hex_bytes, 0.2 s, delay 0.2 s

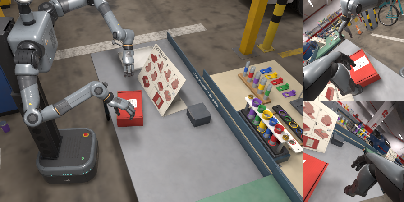R -147 1147 1028, 13 99 -3, 98 -13 -17, 59, tips 17 9 124, 27 84 124, 6 85 125, -16 85 121. L -162 1127 1374, -7 100 -1, -16 0 99, 60, tips 17 -9 124, 27 -85 125, 6 -85 125, -16 -85 121. Base. Camera 1353, 0 71 70, 100 0 0

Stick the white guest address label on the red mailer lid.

done
